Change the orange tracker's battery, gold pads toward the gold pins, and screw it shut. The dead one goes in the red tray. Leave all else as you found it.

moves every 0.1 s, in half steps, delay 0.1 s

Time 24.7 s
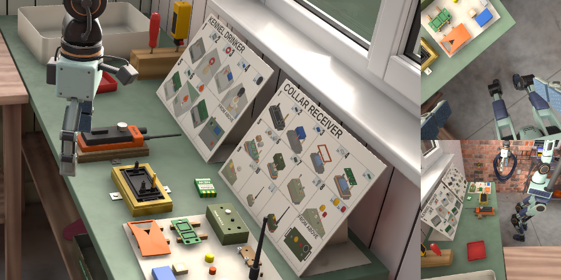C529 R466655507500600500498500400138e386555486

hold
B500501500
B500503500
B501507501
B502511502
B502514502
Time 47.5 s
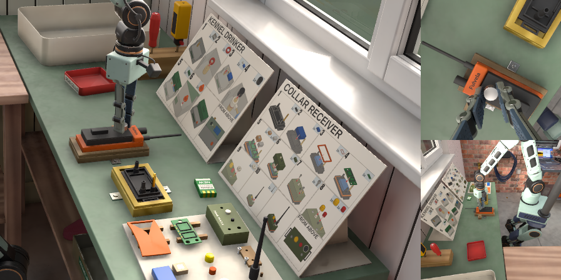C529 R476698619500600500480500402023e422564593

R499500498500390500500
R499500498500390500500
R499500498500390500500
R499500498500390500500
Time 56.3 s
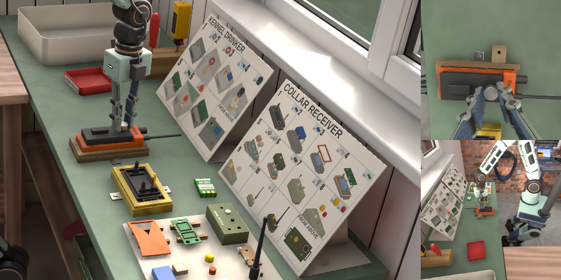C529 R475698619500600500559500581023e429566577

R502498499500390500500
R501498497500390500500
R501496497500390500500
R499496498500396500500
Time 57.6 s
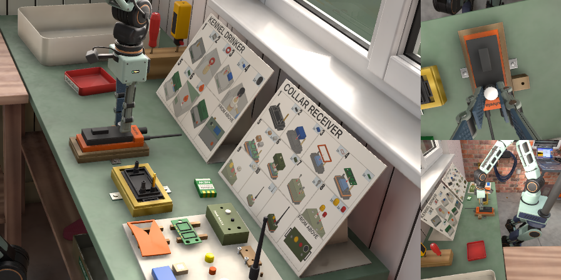C529 R475698619500600501453500588027e435570567

hold
R498500501498508501500
R500500500498546501500
R500500500500588500500
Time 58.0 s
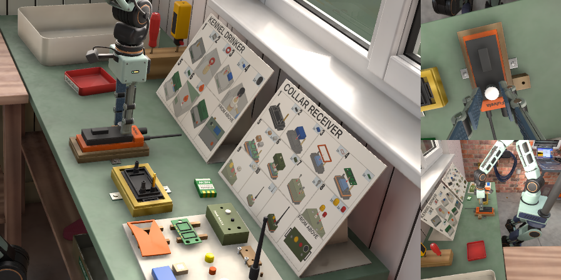C529 R475698619500600500459500591034e435570567

R500498500500608500500
R500498500500612500500
R501500502500610500500
R498500501500610500500
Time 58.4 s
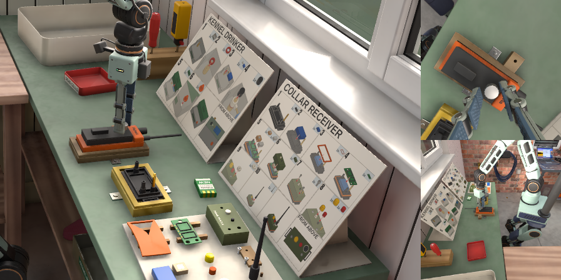C529 R476698619500600500546500589034e430567576

R500500500500610500500
R500500500500610500500
R500500500500610500500
R498500501498610501500
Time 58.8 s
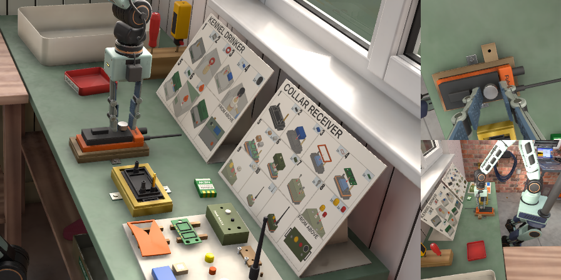C529 R476698619500600500594500535034e428565580

R500500500498610501500
R500500500500608500500
R500500500500610500500
R500500500500610500500
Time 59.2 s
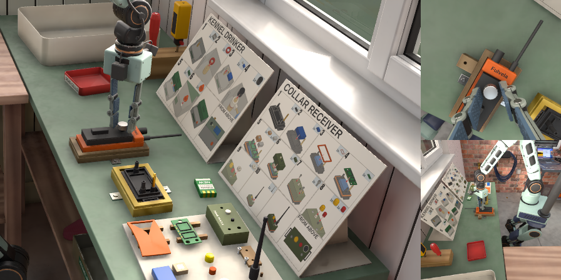C529 R475698619500600500589500455034e425564586

R500500500500612500500
R500500500500610500500
R500500500500610500500
R500500500500610500500
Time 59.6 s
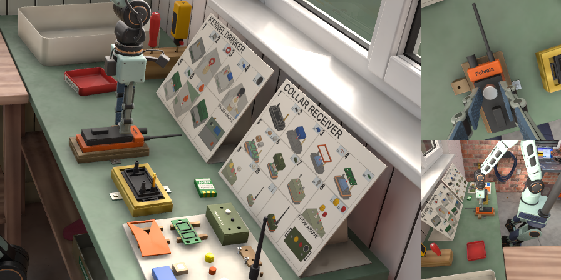C529 R476698619500600500516500401034e422564592

R500500500500612500500
R500500500500612500500
R500500500500610500500
R500500500500610500500
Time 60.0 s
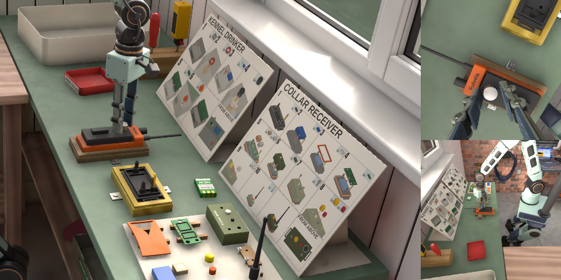C529 R476698619500600500437500423034e420564596

R500500500500608500500
R500500500500608500500
R500500500500610500500
R500500500500610500500
